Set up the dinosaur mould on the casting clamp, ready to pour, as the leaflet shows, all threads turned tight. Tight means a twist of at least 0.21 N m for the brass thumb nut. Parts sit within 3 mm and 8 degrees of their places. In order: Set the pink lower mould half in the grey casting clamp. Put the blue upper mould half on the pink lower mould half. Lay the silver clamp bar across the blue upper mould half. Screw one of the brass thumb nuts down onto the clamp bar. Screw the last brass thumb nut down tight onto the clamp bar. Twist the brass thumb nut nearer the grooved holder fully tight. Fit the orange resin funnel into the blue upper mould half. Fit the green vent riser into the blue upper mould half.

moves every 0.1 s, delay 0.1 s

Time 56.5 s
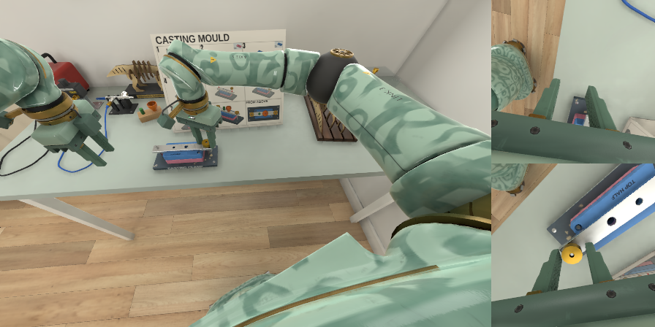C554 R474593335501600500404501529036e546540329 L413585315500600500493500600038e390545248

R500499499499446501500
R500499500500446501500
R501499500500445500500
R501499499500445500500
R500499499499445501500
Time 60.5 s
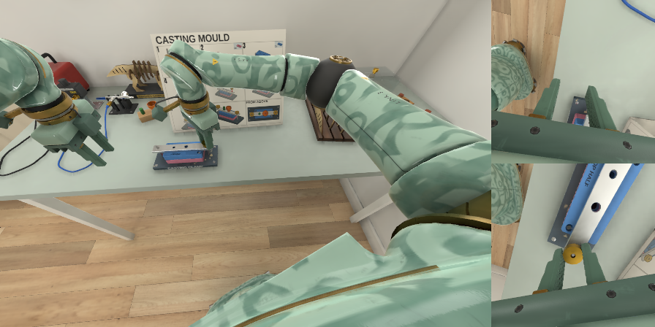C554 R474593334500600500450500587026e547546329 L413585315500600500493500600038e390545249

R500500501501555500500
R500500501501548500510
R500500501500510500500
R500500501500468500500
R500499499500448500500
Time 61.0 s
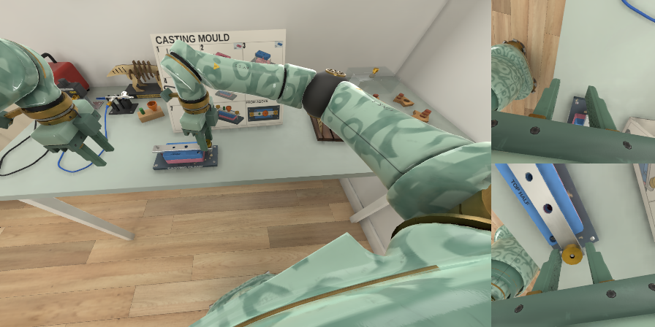C554 R474593335500600499505501600036e546548328 L413585315500600500493500600038e390545248

R501499498500445500500
R501499499500445500500
R500499500500445500500e501492500
R500499500500445501500
R500500499499445501500
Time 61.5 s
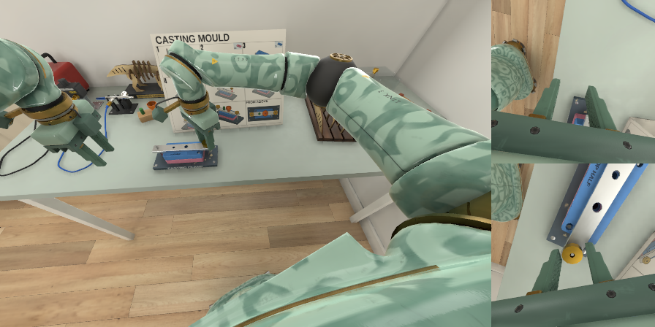C554 R474593335500600500417500556036e547542329 L413585315500600500493500600038e390545248

R500500499499445500500
R500499499500446500500
R500499499500446501500
R501499500500445501500
R501499500500445500500
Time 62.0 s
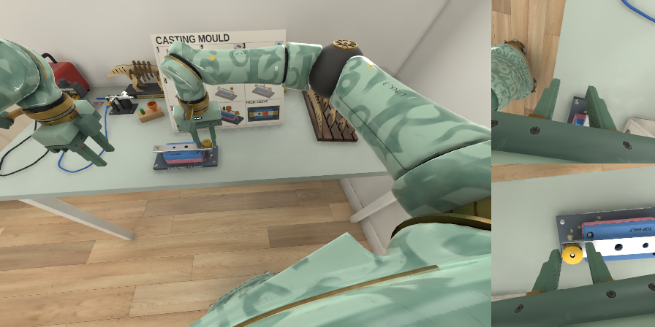C554 R474593335500600500409500459036e547536329 L413585315500600500493500600038e390545249

R500499500500445500500
R500499499500445501500
R500499499499445501500
R501499499499445500500
R500499499500445500500
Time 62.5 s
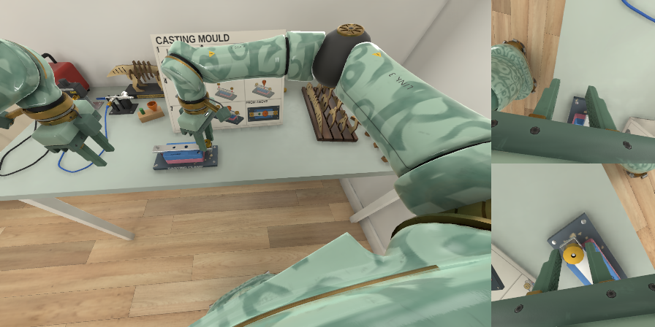C554 R474593335500600499488500401036e546531329 L413585315500600500493500600038e390545248

R500499499500445501500
R500499500500445501500
R501500500500446500500
R500499499500446500500
R500499499499445500500e499499500
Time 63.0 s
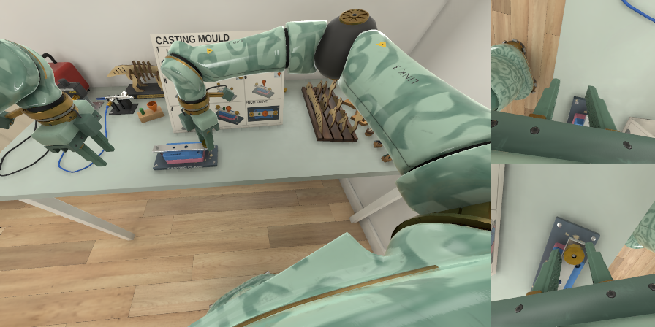C554 R474593335500600500578500438036e546527328 L413585315500600500493500600038e390545248

R501500499499448500500
R501500500500468500500
R500498500500488500500
hold
hold
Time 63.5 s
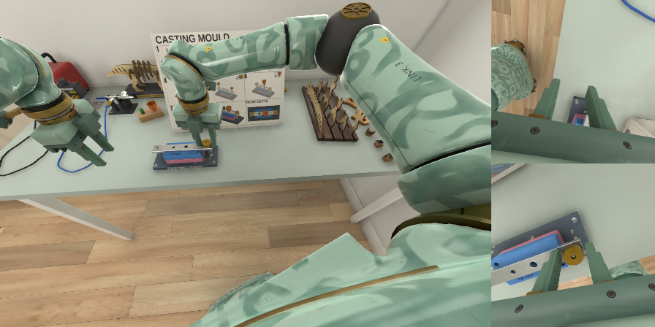C554 R474593335501600500600499493036e546526328 L413585315500600500493500600038e390545248

R500500499501524500486
R500500499501546500500
R499500500501554501500
R499500500501555501500
R499500500500555500495
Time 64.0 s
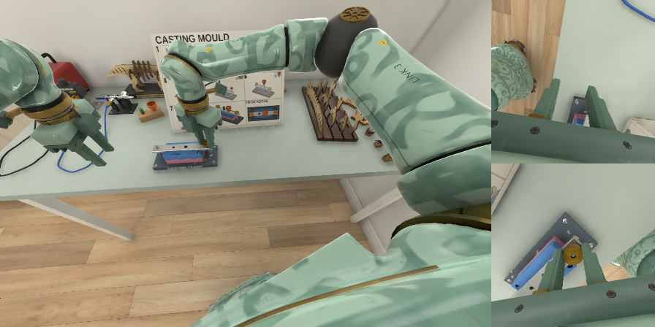C554 R474593335500600500576500435026e546528328 L413585315500600500493500600038e390545248

R499500500500555500500
R499500500501555500500
R499500500501555500500
R499500500501555500500
R499500500501555500500
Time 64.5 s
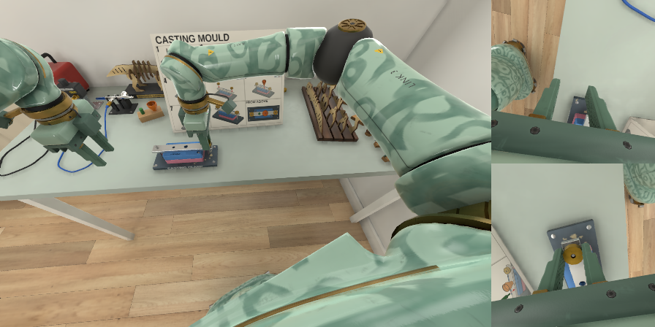C554 R474593334500600500494500400026e546531329 L413585315500600500493500600038e390545248

R499500500501555500500
R499500501501555500500
R499500501501555500500
R499500501501555500500
R499500501501555500500
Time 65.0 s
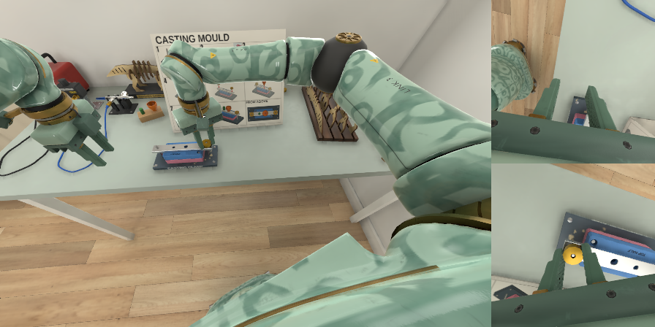C554 R474593334500600500407500462026e547537329 L413585315500600500493500600038e390545249

R499500501501555500500
R500500501501555500500e499514499
R500500501501555500500
R500500501500555500500
R500500501500555500500
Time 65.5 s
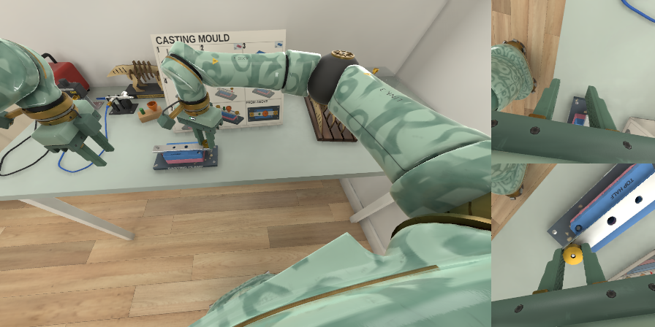C554 R474593334500600500420500560026e547544329 L413585315500600500493500600038e390545249

R500500501500555500500
R500500501500555500500
R500500501501555500500
R500500501501552500500
R500500501500533500500
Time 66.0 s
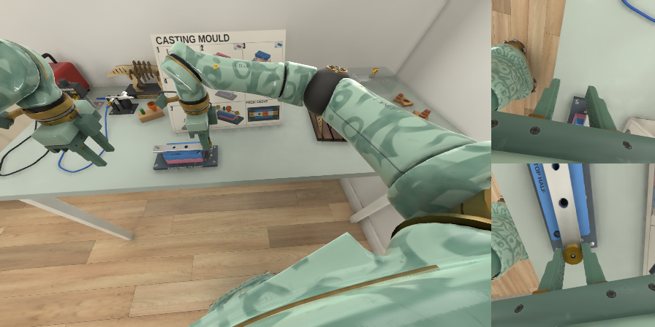C554 R474593334500600500509500600026e546550328 L413585315500600500493500600038e390545249

hold
hold
R500500501501500500500
hold
hold
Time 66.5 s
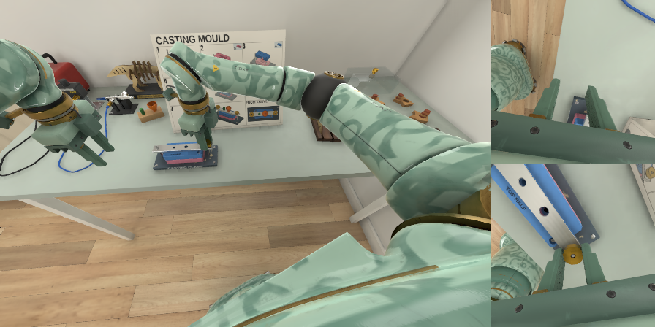C554 R474593334500600500528500596026e546550328 L413585315500600500493500600038e390545249

R500500500500500500500
hold
hold
hold
R500500500500500500500
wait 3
R500500500500500500511 L500498500500501500500
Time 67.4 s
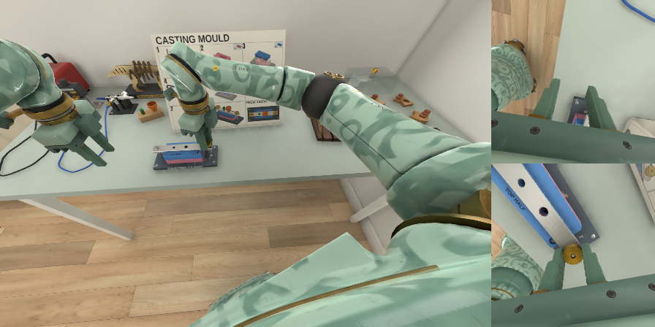C554 R474593334500600500529500596026e546550328 L413585315500600500493500600038e390545249

L500494500500505500500
R500498500 L500487499500511500500
R500491499501498500500 L500476499500521500500
R501482498501495500500 L501466499500530500500
R506470489500483500500 L501461499500534501500
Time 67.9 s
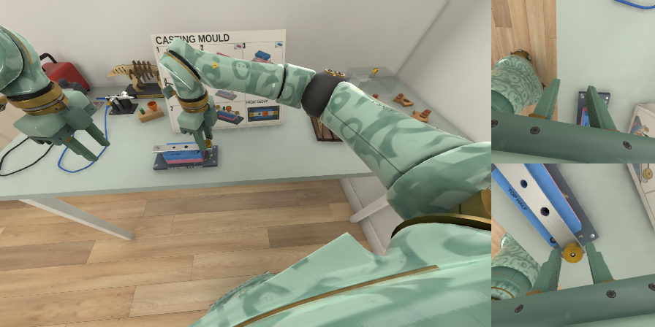C554 R474591334500600500527500596037e546549328 L413578315501600500516500599038e390542249

R510461479500469500500 L501462499500533501500e503476503
R512458473500462500500 L500471499500525500500e502479501
R513460473500462500500 L500482499500516500500e501485500
R510471480500470500500 L500492500500507500500
R506482488499481499500
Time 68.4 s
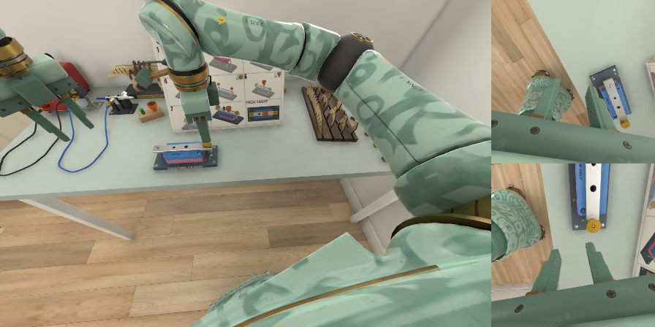C554 R480570323499600501467499594037e551533330 L413563315500600500559500581038e391531251

R503491493499491499500
hold
hold
hold
hold
B502500500
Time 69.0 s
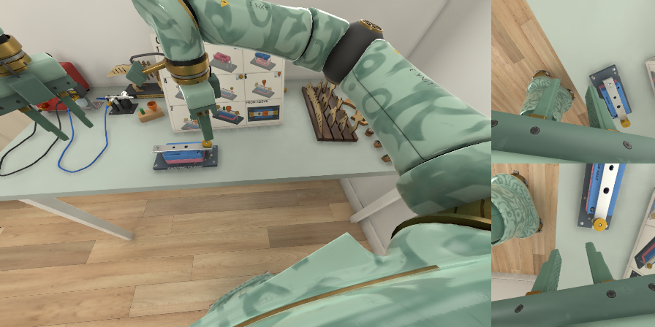C554 R480568321500600500459500591037e551531329 L413563315500600500558500581038e392531250

B504500500
B506500500
B507499500
B509499500
B511499499
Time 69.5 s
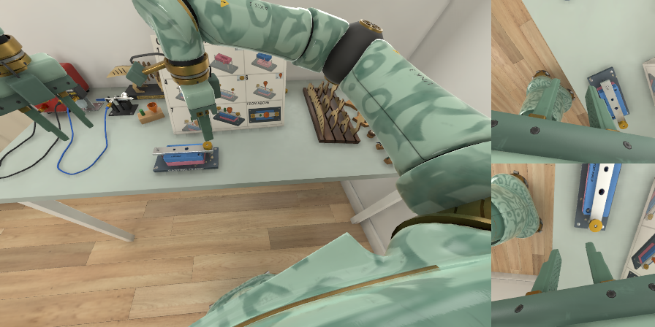C554 R480568321500600500460500591037e551531329 L413563315500600500558500581038e391531251

L500499500 B512500499
B514500500
B515499500
B516499500
B518499499
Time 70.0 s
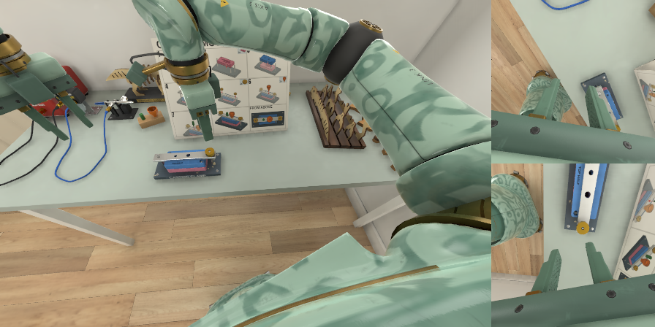C554 R480568321500600500460500591037e551531329 L413563315500600500558500581038e392531250

B519499499
B519499500
B520499500
B521499499
B521498499
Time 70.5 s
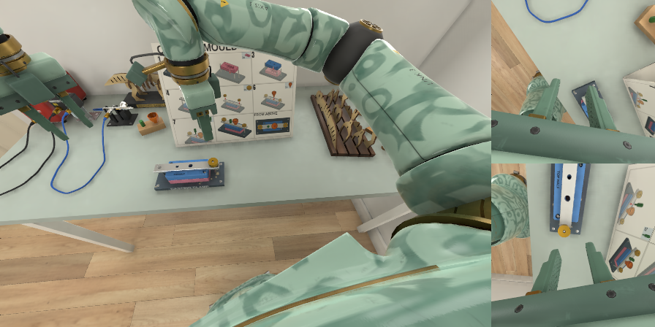C554 R480568321500600500460500591037e551531328 L413563315500600500558500581038e392531250

B521498500
B521499500
B521499499
B520499499
B520499500
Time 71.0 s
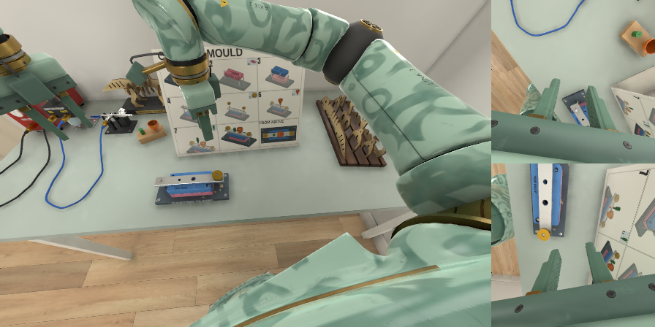C554 R480568321500600500460500591037e551531329 L413563315500600500558500581038e392531250

B519499500
B518499499
B517499499
B517499500
B515499500
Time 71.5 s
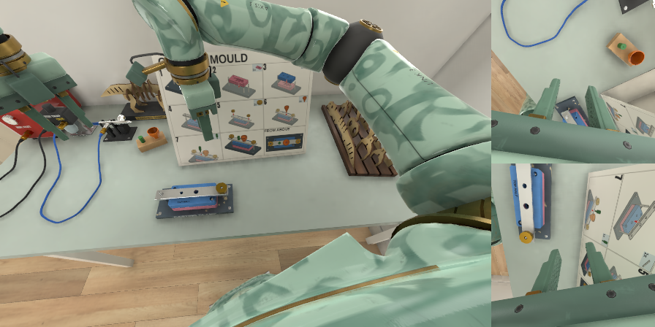C554 R480568321500600500460500591037e551531329 L413563315500600500558500581038e391531251

B513499500
B512500500
B511500500
B509500499
B507499499
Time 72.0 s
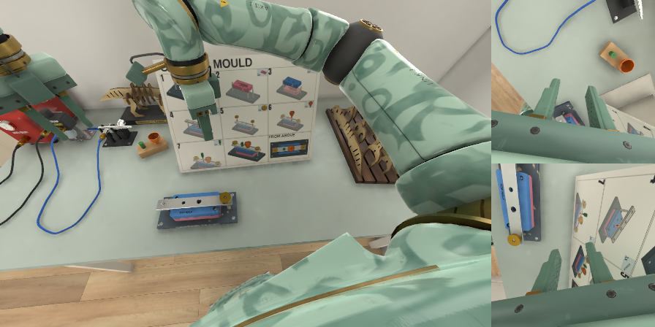C554 R480568321500600500460500591037e551531329 L413563315500600500558500581038e392531250

B505499500
hold
hold
R500499499
hold
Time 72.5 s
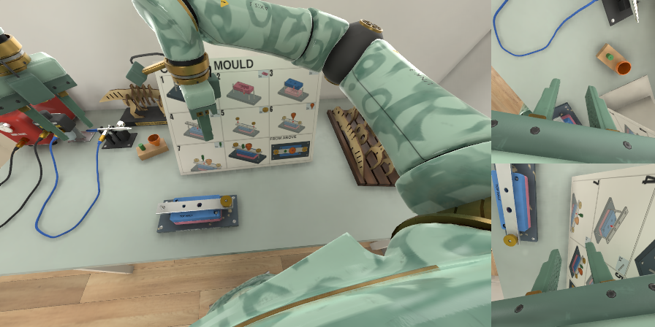C554 R480568321500600500460500591037e551531329 L413563315500600500558500581038e392531251

hold
hold
hold
R507498501500498500500
R516497503500495500500
R530494507500490500500
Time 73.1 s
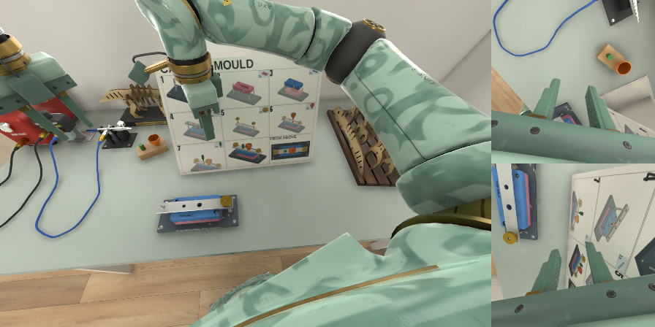C554 R483568322500600500456500590037e554531330 L413563315500600500558500581038e392531251

R543492510500486500500
R552490512500483500500
R557490512500481500500
R558489513500480499500
R558489514500480499500
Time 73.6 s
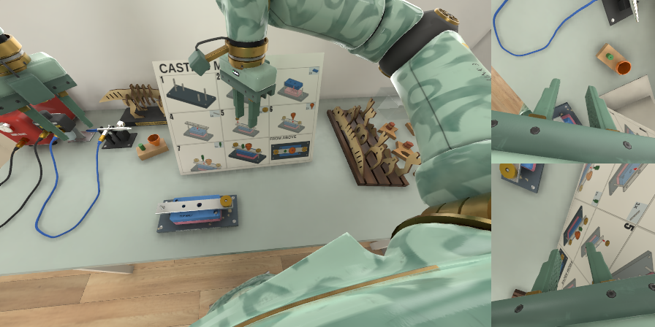C554 R507564327499600501433499574037e575528328 L413563315500600500558500581038e392531251

R558490515499479499500
R559491515499478499500
R559492516500477499500
R558493518500475499500
R557494521500473499500
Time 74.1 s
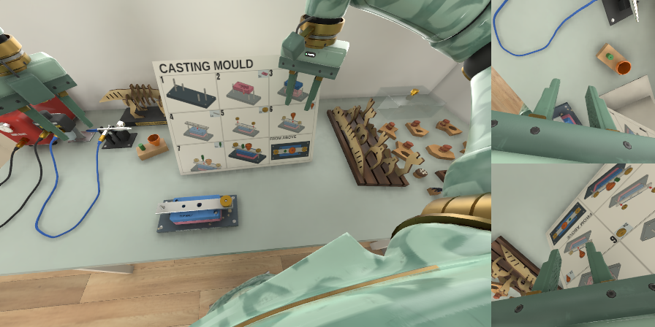C554 R541559337500600500407500537037e607525313 L413563315500600500558500581038e391531251

R556496523500471500500
R555500526500468500500
R553503529500464499500
R547508533500460499500
R539513536501458499500
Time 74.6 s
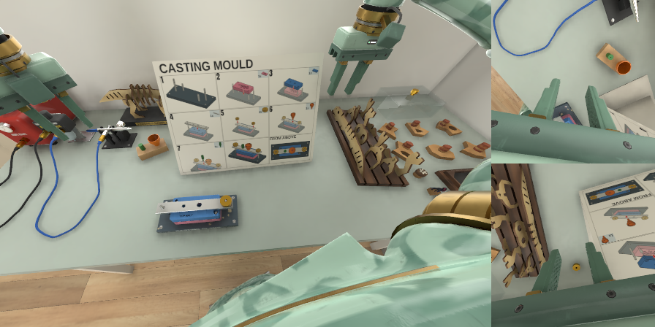C554 R569560352499600499403499475037e619527303 L413563315500600500558500581038e391531251

R527519539501456500500
R515524540500455500500
R502530541501455499500
R493533541501456499500
R488535541501456500500
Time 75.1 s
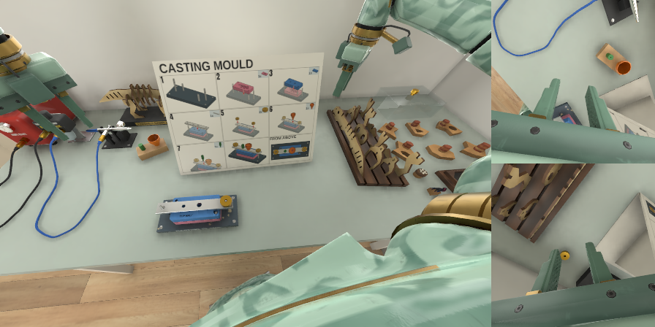C554 R576572371500600499445499417037e614528308 L413563315500600500558500581038e391531251

R487536541501456500500
R487535538501459500500
R488532533501464500500
R493525522501477500500
R497518510501490500500
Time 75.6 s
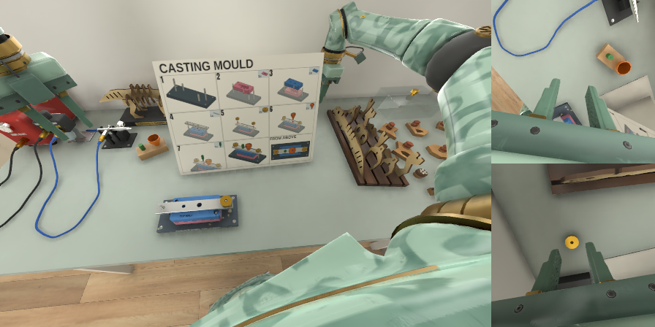C554 R569591391500600499516499401037e594532322 L413563315500600500558500581038e392531250

R499509503501497500500
hold
hold
hold
R498504498500498501500
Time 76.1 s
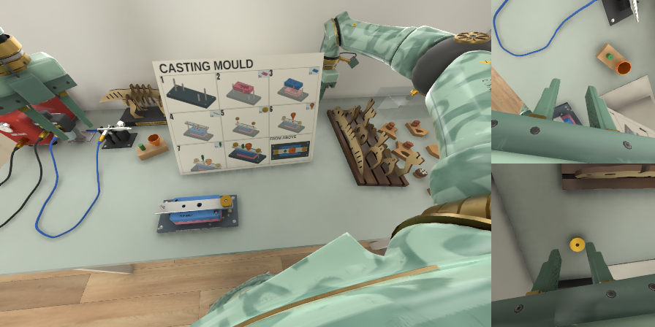C554 R569593392500600500518500402037e593534323 L413563315500600500558500581038e392531251

R497510497500496501500
R496517496501495500500
R495520495501495500500
R496520496500496500500
R498517498500497500500
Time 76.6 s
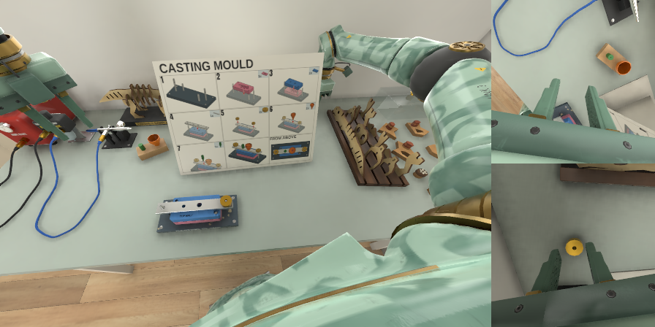C554 R567602390500600500526500403037e594537323 L413563315500600500558500581038e391531251

R499513499
R499509499
R500505499
R500503499
hold
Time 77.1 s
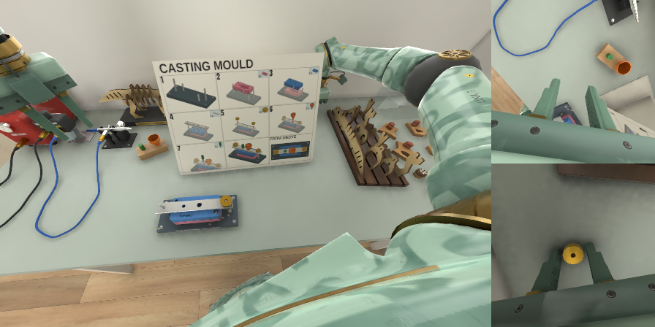C554 R566607390500600500527500404037e593540323 L413563315500600500558500581038e392531251

R500500500
R500500500500500500464
hold
hold
hold
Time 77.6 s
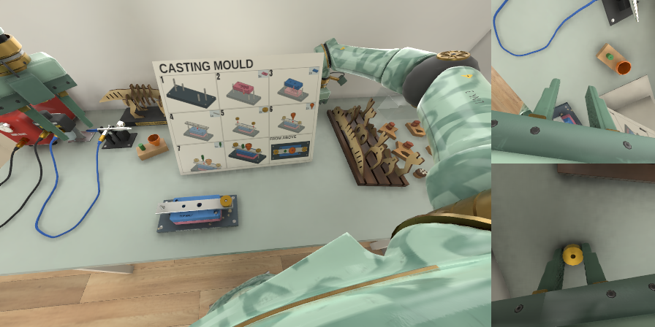C554 R566607390500600500527500404026e593540323 L413563315500600500558500581038e392531251

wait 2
R501492499
R501482499
R501467498
R501454495
R505445491
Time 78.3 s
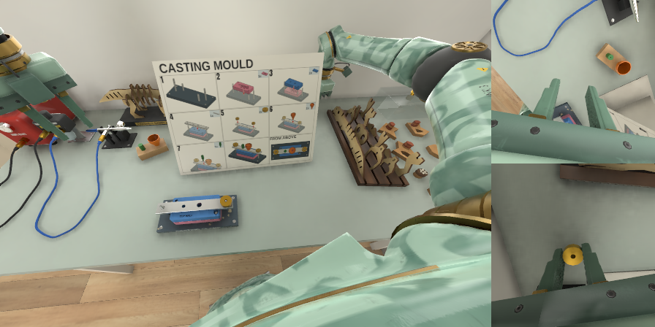C554 R567597389500600501527501404026e595536322 L413563315500600500558500581038e392531250

R509442486e515470488
R511442480e518473486
R513444474e522478483
R511450467499496500500e524483479
R506457459499491500500
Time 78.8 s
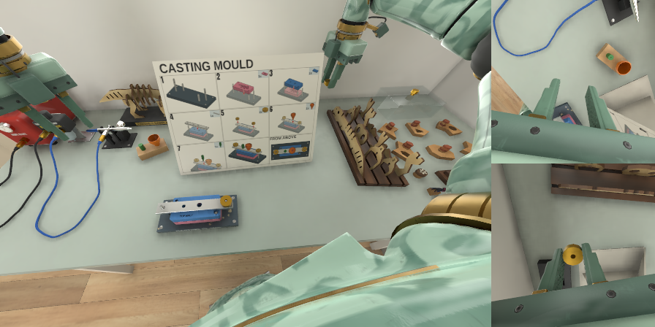C554 R572568379500600501528501404026e604524315 L413563315500600500558500581038e392531251

R495471451499484500500
R484485445499478500500
R476498444499473500500
R471507445499470500500
R467512447498468500500
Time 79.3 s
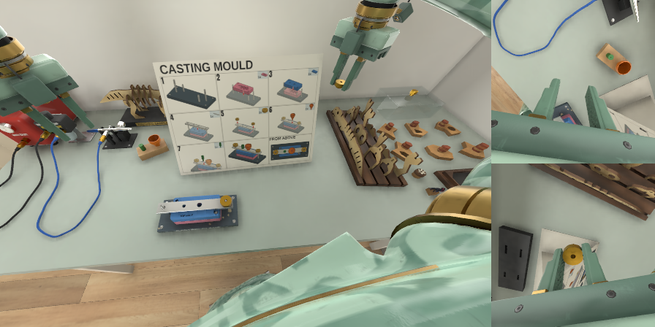C554 R565559353500600502561501421026e617523304 L413563316500600500558500581038e392532251

R463514450498466501500
R459514453499463501500
R457513455499461501500
R455512457499459501500e479487516
R452511460499456501500
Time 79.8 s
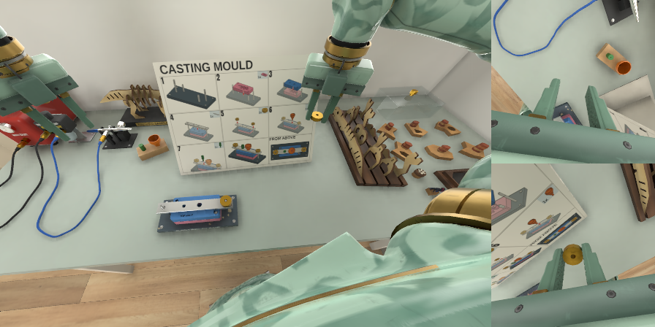C554 R545566328500600501597500476026e615523306 L413563315500600500558500581038e392531251

R450510464499455501500
R449509466499454501500
R449508468499454501500
R449508469499454501500
R447509471499456501500
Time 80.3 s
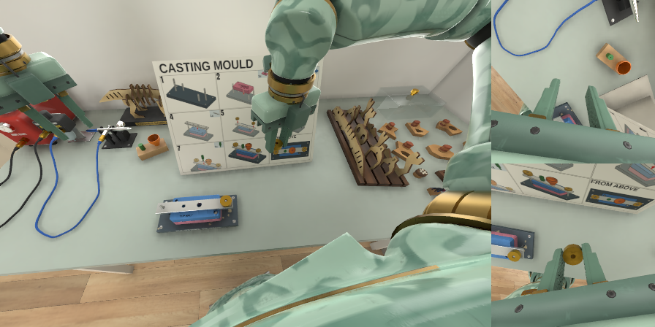C554 R516571308501600501578499562026e587512321 L413563315500600500558500581038e392531251

R445509471499459501500
R443510473500465501500
R442510475500471501500
R441510477499478501500
R440511479499485501500
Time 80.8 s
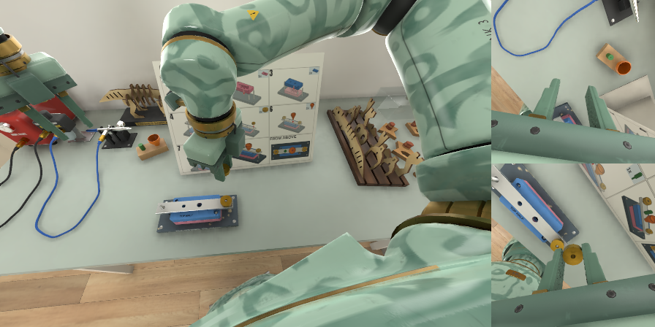C554 R489576296501600501533499594026e558511325 L413563315500600500558500581038e392531251

R439512481500492501500
R440512483500497501500
R444512484
R451512486
R467512491
